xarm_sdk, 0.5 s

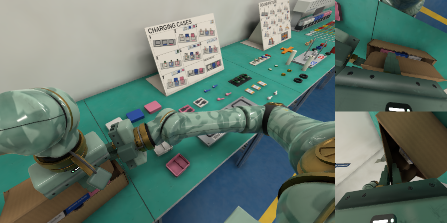R 457 -25 117, 34 90 -26, -45 -8 -89, 8. L 403 -2 111, 0 1 -100, -12 99 1, 0. Base. Camera 189 -50 468, 57 -44 -69, -61 -79 0
right.set_servo_cartesian([457.4, -25.5, 116.9, -106.4, 22.4, -27.1])
right.set_gripper_position(62)
left.set_servo_cartesian([402.6, -2.4, 110.8, 179.5, 0.0, -173.2])
left.set_gripper_position(0)
base.move(0.0, 0.0, 0.0)

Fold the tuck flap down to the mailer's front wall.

right.set_servo_cartesian([449.2, -26.1, 103.6, -103.0, 17.5, -25.1])
right.set_gripper_position(0)
left.set_servo_cartesian([395.8, 0.6, 127.3, 179.6, 0.3, -173.0])
left.set_gripper_position(1)
base.move(0.1, 0.0, 0.0)
